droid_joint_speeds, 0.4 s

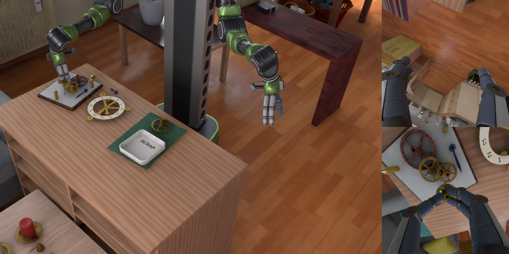R joints 1 24 69 -34 -109 -69, 586 -282 915, 3 5 -100, 48 88 6, 4, tips 0 -11 145, 12 10 146, -12 11 146. L joints 41 35 74 -29 -110 -44, 532 686 1057, 33 34 -88, -94 6 -33, 126, tips 0 75 145, 12 -74 147, -12 -74 147. Torso joints 746. Base. Camera 1766 919 2073, -68 -31 -67, -46 89 4

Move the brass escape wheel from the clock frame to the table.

[-0.08, -0.31, 0.64, -0.13, -0.02, -0.56, 1.00, 0.000, 0.007, -0.001, 0.000, -0.004, -0.002, 0.000, -0.003, -0.001, 0.00, 0.00, 0.00, 0.00, 0.00, 0.00, 0.00, 0.000, 0.000, 0.000, 0.000, 0.000, 0.000, 0.000, 0.000, 0.000, 0.000, 0.000, 0.000, 0.000]
